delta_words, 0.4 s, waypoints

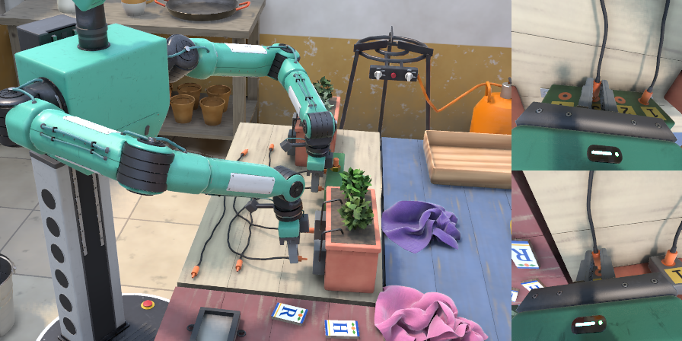R 102 1014 1354, 13 99 -1, 9 0 100, 13. L 181 1017 1696, 1 99 11, 15 -11 98, 13. Base. Camera 1066, 0 50 87, 100 -1 0

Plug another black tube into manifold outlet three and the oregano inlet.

R right 1 down 1 tipaway 0 close 13 L right 8 down 1 near 1 tipright 1 close 13 B500500500
